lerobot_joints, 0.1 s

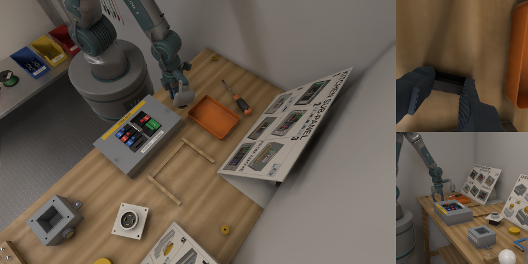R joints -11 12 138 -11 23 129, 403 57 19, 14 -4 -99, 94 -30 15, 34. Torso joints 103. Base. Camera 781 -261 713, -30 34 -89, 76 65 -1
{"j1.pos": -11.4, "j2.pos": 11.5, "j3.pos": 138.3, "j4.pos": -10.5, "j5.pos": 22.9, "j6.pos": 128.7, "grip.pos": 38, "t1.pos": 103.4, "forward.pos": 0.0, "left.pos": 0.0, "turn_left.pos": 0.0}

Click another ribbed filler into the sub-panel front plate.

{"j1.pos": -11.6, "j2.pos": 11.7, "j3.pos": 138.6, "j4.pos": -11.4, "j5.pos": 22.2, "j6.pos": 129.6, "grip.pos": 25, "t1.pos": 103.2, "forward.pos": 0.1, "left.pos": 0.0, "turn_left.pos": 0.0}
